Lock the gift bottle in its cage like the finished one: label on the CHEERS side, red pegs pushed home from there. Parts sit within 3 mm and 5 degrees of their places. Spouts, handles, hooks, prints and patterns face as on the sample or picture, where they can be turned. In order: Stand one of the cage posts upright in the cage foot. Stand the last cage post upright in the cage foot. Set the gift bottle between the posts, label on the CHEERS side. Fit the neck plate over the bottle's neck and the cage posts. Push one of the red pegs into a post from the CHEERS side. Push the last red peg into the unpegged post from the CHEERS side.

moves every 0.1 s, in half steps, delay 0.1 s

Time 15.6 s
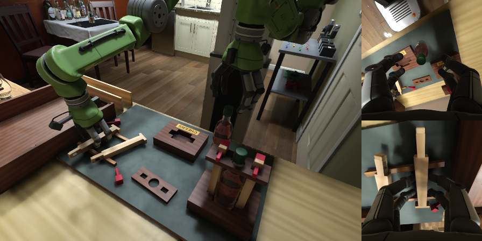C536 R437607366509599513419499559025t518481647i518522647m482521647r482478647e474522418 L536562361500600500553500415077t518546646i518454647m482454647r482546647e589523413

R502498501t500503500i500494500m500494500r500505500
Rt500500499i500499500m500499500r500505500
Rt500504498i500495498m500496498r500504498
Rt500510496i500488495m500489495r500511495
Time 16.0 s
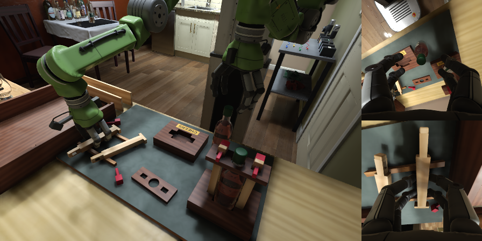C536 R437607366509599513419499559020t518483647i518520648m482519647r482482647e474522418 L536562361500600500553500415077t518546646i518454647m482454647r482546647e589523413

Rt500515494i500480492m500481492r500517492
Rt500516493i500479491m500479491r500520491
Rr500519493
R502492501t500515494
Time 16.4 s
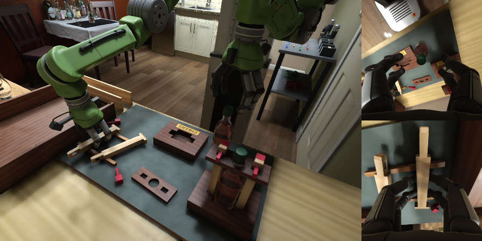C536 R437607366509599513419499559017t518485646i518519647m482517646r482484646e474522418 L536562361500600500553500415077t518546646i518454647m482454647r482546647e589523413

R502486501500498497500r500518493
R503476502496494495500
R505470503494490491500
R508466503488484486500
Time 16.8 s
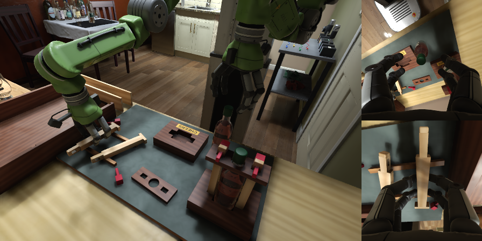C536 R437604366511599512418502557017t518486646i518519646m482517646r482484646e474523419 L536562361500600500553500415077t518546646i518454647m482454647r482546647e589523413

R512464504484478481500
R517466507482476480500
R521466505479476481500
R528468505478474479500
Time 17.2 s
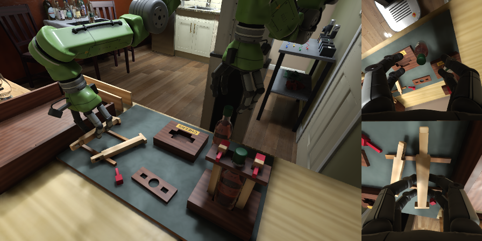C536 R440597366522598503411518543017t518486646i518519646m482517646r482484646e474524423 L536562362500600500553500415077t518546646i518454647m482454647r482546647e589523413

R534466504478474479500
R538466505477474481500
R543468506477476481500
R547470506475476483500
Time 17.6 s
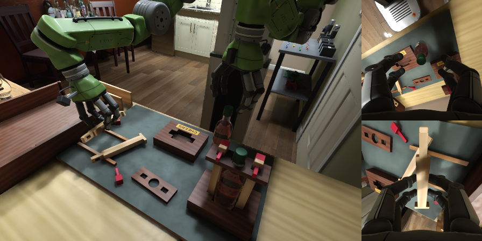C536 R447590366535593492409536521017t518486646i518519646m482517646r482484646e476527429 L536562361500600500553500415077t518546646i518454647m482454647r482546647e589523413

R550470506475476483500
R551472507474476484500
R554474506473478483500
R559474507472478485500
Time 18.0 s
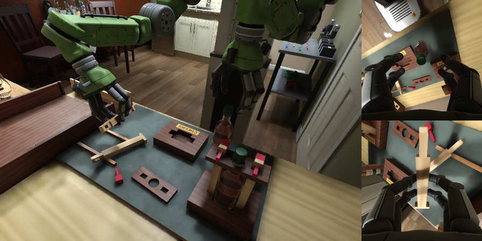C536 R458584367547586482412547498017t518486646i518519646m482517646r482484646e479529435 L536562361500600500553500415077t518546646i518454647m482454647r482546647e589523413

R560476505472478485500
R561478507470478486500
R560480505470480486500
R559480507468480487500
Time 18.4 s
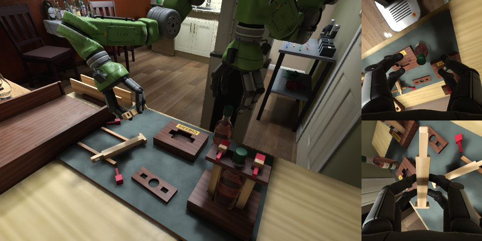C536 R470579368558577473419553474017t518486646i518519646m482517646r482484646e485532441 L536562361500600500553500415077t518546646i518454647m482454647r482546647e589523413

R559482507468482487500
R559486507466482489500
R560488505466482489500
R557492506466484489500
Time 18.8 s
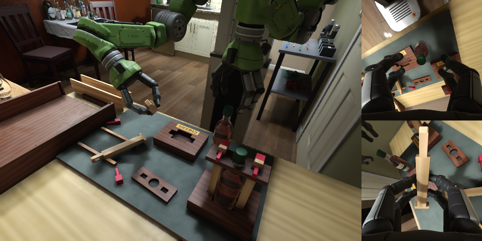C536 R482576369568564465428550452017t518486646i518519646m482517646r482484646e491535447 L536562361500600500553500415077t518546646i518454647m482454647r482546647e589523412

R554494506465486490500
R550496506464486492500
R548500505464486492500
R545504505464488492500
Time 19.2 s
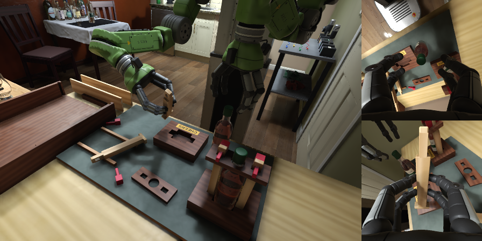C536 R493574369576551459437539433017t518486646i518519646m482517646r482484646e496539453 L536562361500600500553500415077t518546646i518454647m482454647r482546647e589523412

R541506504464490492500
R535510505464490492500e514518515
R531514505463492494500e509520511 Le500492500
R524518504461494492500
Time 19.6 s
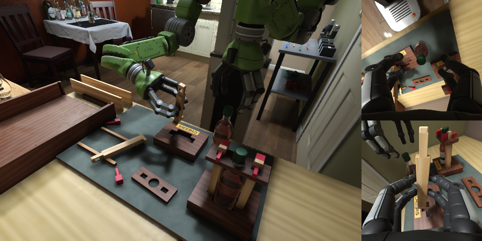C536 R501575370581537454444526422017t518486646i518519646m482517646r482484646e500542457 L536562361499600500553500415077t518546646i518454647m482454647r482546647e589523412

R519520504462494495500
R512524504466494496500
R509524501473496496500
R504520501484498498500
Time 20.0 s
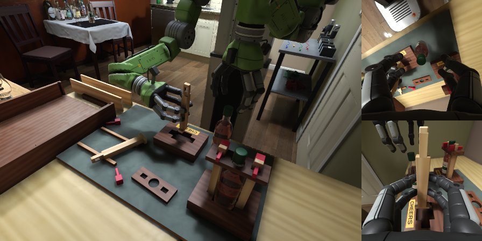C536 R505580370585519450449505414017t518486646i518519646m482517646r482484646e500545457 L536562362500600500553500415077t518546646i518454647m482454647r482546647e589522413

R503514502493500500500
R500506503497500500500
R502502504
hold
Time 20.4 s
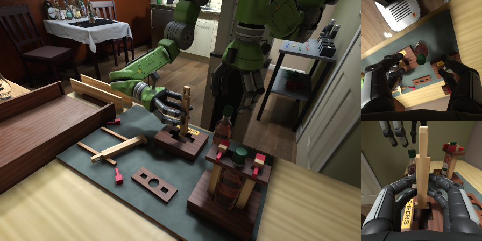C536 R505582370585515449449500414017t518486646i518519646m482517646r482484646e499545456 L536562361500600500553500415077t518546646i518454647m482454647r482546647e589522413

hold
R503504500499500502500
R503510500496500502500
R503518500496500502500
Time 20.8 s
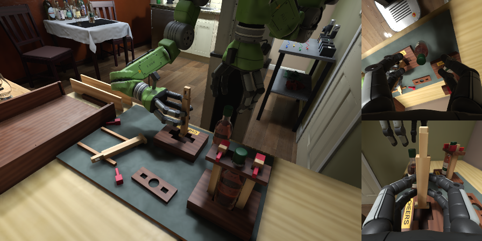C536 R505583370585516449449500414017t518486646i518519646m482517646r482484646e499545456 L536562361500600500553500415077t518546646i518454647m482454647r482546647e589522413

R503526502496500502500
R504528501496500502500
R506528499
R508522496
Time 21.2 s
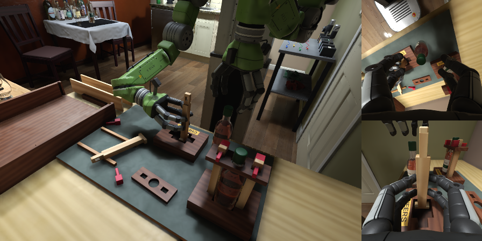C536 R506589370585515449449496414017t518486646i518519646m482517646r482484646e498546455 L536562361500600500553500415077t518546646i518454647m482454647r482546647e589522413

R512516496
R515506493
R517502493
R517500493
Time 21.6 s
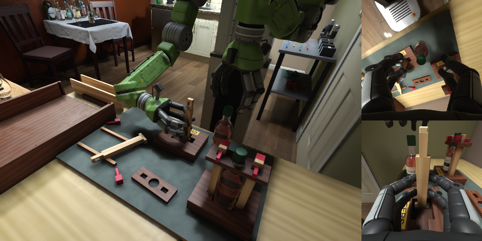C536 R508591368585515449449496414017t519486646i518519646m482517646r482484646e498546454 L536562361500600500553500415077t518546646i518454647m482454647r482546647e589522413

R517500493
R517500493i500479491m500481493r500519492
R516500494
R511500495
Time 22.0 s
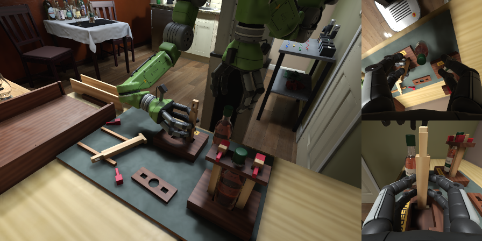C536 R511591367585516449449496414017t519485647i518518646m482517646r482484646e499546454 L536562362500600500553500415077t518546646i518454647m482454647r482546647e589522413

hold
hold
hold
hold
R504500501498498496500
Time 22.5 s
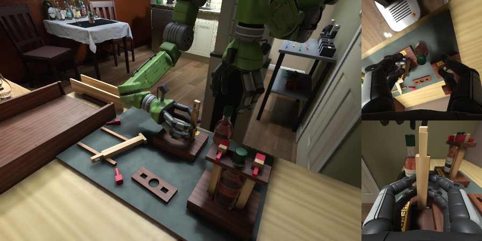C536 R512591366585516449449496414017t519485647i518518646m482517646r482484646e499546454 L536562362500600500553500415077t518546646i518454647m482454647r482546647e589522413

R506500499495496494500
R504500501496496495500
R503500502498498496500
hold
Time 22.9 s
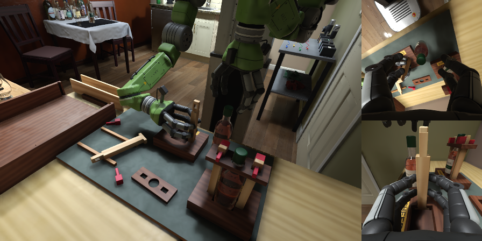C536 R512591366586512450451496413017t519486647i518519646m482517646r482484646e498546452 L535562361500600500553500415077t518546646i518454647m482454647r482546647e589522413

hold
Rt500511496i500484494m500485495r500514495
Rt500504499i500494499m500495499r500505499
Rt500499500i500501500m500501500r500499500
Rt500499500i500501500m500501500r500499500
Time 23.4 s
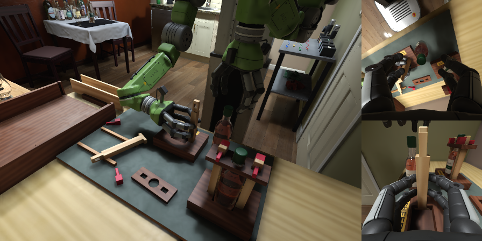C536 R512591366586512450451496413018t519485647i518519647m482518646r482484646e497546452 L536562362500600500553500415077t518546646i518454647m482454647r482546647e589522413

R502498501t500498500i500502500m500501500r500498500
Rt500498500m500502500r500498500
Rt500493499i500505499m500505500r500494500
Rt500488499i500510499m500512500r500489500
Rt500486499i500513499m500513500r500487500
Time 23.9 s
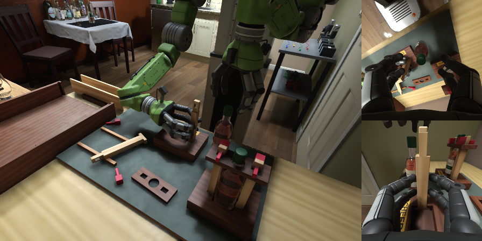C536 R512591366586512451451496413025t519481647i518522647m482521646r482481646e497546452 L536562361500600500553500415077t518546646i518454647m482454647r482546647e589522413

Rt500490500i500509500m500509500
Ri500504500
R502500501
R499500502
